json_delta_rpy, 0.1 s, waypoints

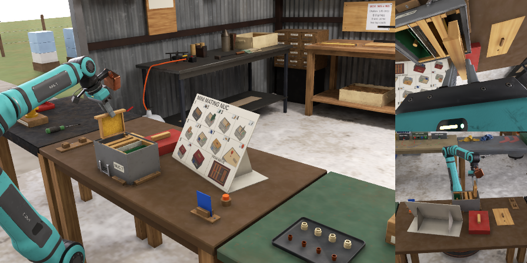R 420 92 235, 42 -3 -91, 6 100 0, 21. Base. Camera -439 -1208 673, 68 65 -34, 67 -74 -6

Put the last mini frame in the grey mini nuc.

{"arm": {"position": {"x": 0.0, "y": -0.4, "z": -20.9}, "rotation": {"roll": 0.0, "pitch": 0.2, "yaw": -0.1}, "grip": 0.13}, "base": {"forward": 0.1, "left": -0.1, "turn_left": 0.0}}
